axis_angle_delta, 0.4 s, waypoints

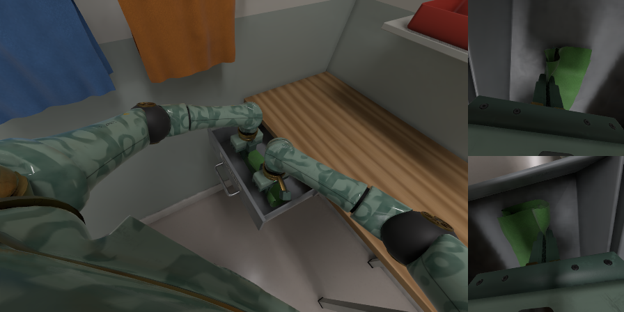R 453 48 715, -2 2 -100, -80 60 3, 3. L 558 177 713, -3 2 -100, 80 -60 -3, 3. Base. Head 26 54. Camera 157 32 1301, 52 25 -81, 44 -90 0

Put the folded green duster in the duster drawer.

right position: -0.8 0.6 -0.6; rotation: 0.55 0.82 0.13 0.9; gripper: 0.4
left position: -0.8 0.6 -0.6; rotation: 0.59 0.80 0.03 1.4; gripper: 0.4
base: 0.0 0.0 0.0
